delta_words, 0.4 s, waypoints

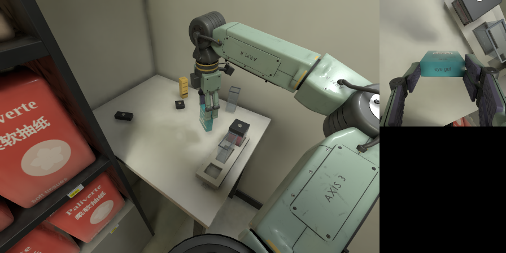R 58 372 468, 6 100 3, 34 1 -94, 65. Base. Head 18 45. Camera 530, 0 70 71, 100 0 0

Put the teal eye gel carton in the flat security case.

R right 12 up 17 near 16 ccw 28 close 4 E500500
